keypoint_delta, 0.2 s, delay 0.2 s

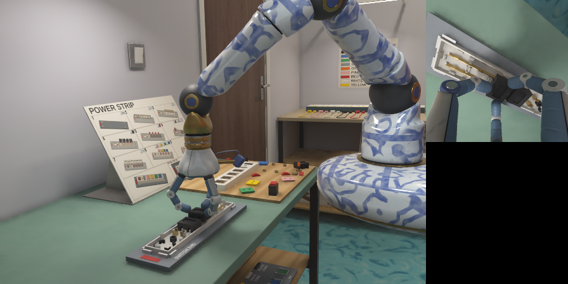R -40 312 806, -1 100 -1, -47 -2 -88, 35, tips 0 -18 131, 26 13 132, -26 13 132. Base. Camera 348, -1 19 98, 100 4 0

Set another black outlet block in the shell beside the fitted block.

R500507499493500488507501515t500501500i492498497m507497497 B500500500
